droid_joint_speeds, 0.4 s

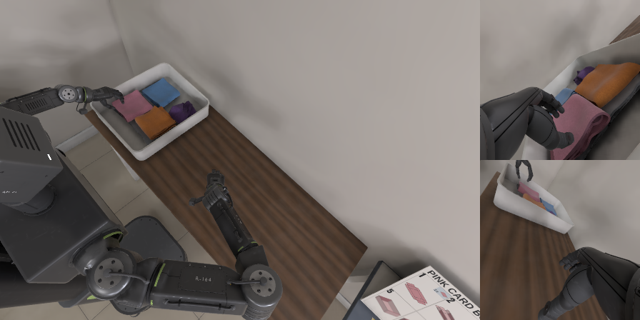R joints 93 57 -120 127 44 -32 44, 431 -119 924, 5 5 -100, 66 75 7, 78, tips 12 -6 104, 18 85 105, 3 84 105, -10 85 102, -23 84 88. L joints -50 57 33 107 96 -25 -35, 392 466 890, 32 -11 -94, -93 16 -34, 35, tips 12 -16 105, 18 -63 105, 3 -63 105, -11 -64 102, -23 -65 92. Torso joints 759. Base. Camera 188 -357 1828, 40 24 -89, 70 -70 13

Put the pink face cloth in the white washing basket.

[0.00, 0.00, 0.00, 0.00, 0.00, 0.00, 0.00, 0.04, 0.000, 0.000, 0.000, 0.000, 0.000, 0.000, 0.000, 0.000, 0.000, 0.000, 0.000, 0.000, 0.000, 0.000, 0.000, 0.07, -0.07, 0.29, 0.19, -0.30, -0.45, 0.37, 0.45, 0.002, 0.011, 0.000, 0.000, -0.011, 0.000, 0.000, -0.009, 0.000, 0.000, -0.009, 0.000, 0.000, -0.007, 0.000, 0.000, 0.000, 0.000, 0.000]
